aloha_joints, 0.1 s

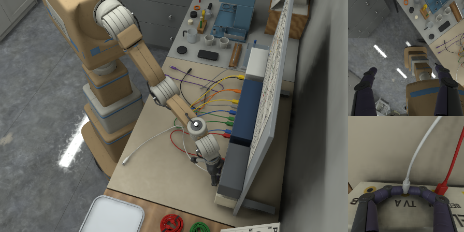R joints 13 35 90 55 10 -78 -141, 106 -785 38, 17 -20 -96, 77 64 1, 6, tips 0 -12 127, 0 10 128. L joints 161 -3 -147 72 -83 82 -140, 357 199 556, 0 0 -100, 0 -100 0, 126, tips 0 75 146, 0 -74 147. Torso joints 579. Base. Camera -298 -1099 1177, 31 48 -82, 82 -57 -3
[2.802, -0.059, -2.567, 1.265, -1.445, 1.432, -2.452, 1.00, 0.000, 0.075, 0.146, 0.000, -0.074, 0.147, 0.225, 0.612, 1.564, 0.959, 0.181, -1.369, -2.461, 0.05, 0.000, -0.012, 0.127, 0.000, 0.010, 0.128, 0.579, 0.000, 0.000, 0.000]

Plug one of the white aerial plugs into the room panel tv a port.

[2.802, -0.062, -2.570, 1.264, -1.444, 1.435, -2.452, 1.00, 0.000, 0.075, 0.146, 0.000, -0.074, 0.147, 0.226, 0.614, 1.562, 0.953, 0.181, -1.367, -2.458, 0.00, 0.000, -0.005, 0.124, 0.000, -0.003, 0.121, 0.579, 0.000, 0.000, 0.000]
